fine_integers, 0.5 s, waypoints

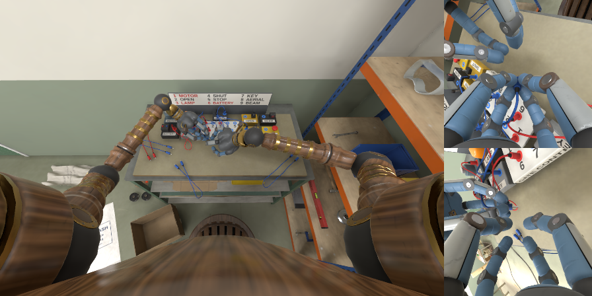R 558 46 179, 34 63 -70, -86 -10 -50, 33, tips 0 -27 178, 26 0 179, 0 26 179, -27 0 179. L 616 97 161, -22 -67 -71, -92 38 -8, 11, tips 0 14 180, 14 -1 180, 0 -16 180, -14 -1 180. Base. Head 0 60. Camera 104 0 918, 50 0 -87, 0 -100 0
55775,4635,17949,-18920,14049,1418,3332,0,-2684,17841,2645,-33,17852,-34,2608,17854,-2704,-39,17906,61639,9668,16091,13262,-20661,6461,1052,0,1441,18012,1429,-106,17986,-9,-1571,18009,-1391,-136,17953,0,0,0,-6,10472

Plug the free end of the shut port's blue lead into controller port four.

55790,4636,17941,-18922,14051,1415,3314,0,-2666,17835,2660,-33,17851,-2,2598,17851,-2693,40,17865,61632,9668,16100,13261,-20663,6469,0,0,-367,16921,-1051,-76,16421,-25,916,16486,1030,-77,16399,0,4,-3,14,10476
